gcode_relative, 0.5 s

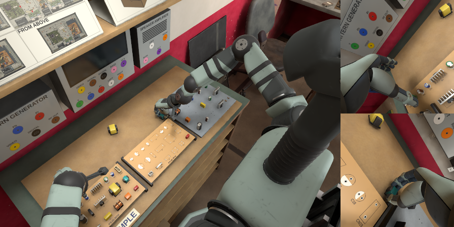R 557 -170 36, -1 0 -100, 98 18 -1, 16, tips 13 25 104, 19 54 105, 6 53 105, -8 34 55. L 508 302 157, 0 0 -100, -100 0 0, 81, tips 13 10 103, 18 -89 104, 3 -89 105, -11 -90 102. Base. Camera 93 338 904, 40 -49 -78, -75 -66 3

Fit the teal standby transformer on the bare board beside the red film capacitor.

T1 G91 G1 X-38.4 Y4.3 Z30.8 A0.0 B-0.8 C-3.6 S1.2
T1 M100 (thumb) 0.0 0.6 -1.0
T1 M100 (ring) 0.0 0.1 -1.4
